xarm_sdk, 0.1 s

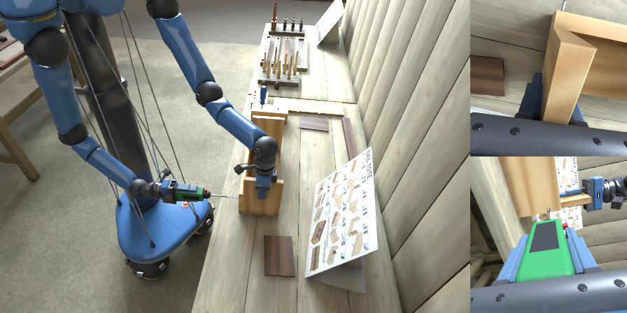R 442 -58 85, 84 54 0, 0 0 100, 46. L 658 78 127, 0 0 -100, -53 85 0, 20. Base. Camera 1033 -523 993, -46 55 -69, 77 64 -1
right.set_servo_cartesian([441.5, -57.5, 84.6, 89.7, 0.0, 122.6])
right.set_gripper_position(417)
left.set_servo_cartesian([658.3, 78.3, 127.1, 180.0, -0.2, -147.7])
left.set_gripper_position(180)
base.move(0.0, 0.0, 0.0)

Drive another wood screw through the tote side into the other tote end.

right.set_servo_cartesian([442.8, -56.6, 85.2, 89.6, 0.0, 122.6])
right.set_gripper_position(329)
left.set_servo_cartesian([658.1, 77.8, 125.2, 180.1, -0.2, -147.7])
left.set_gripper_position(0)
base.move(0.2, -0.1, 0.0)
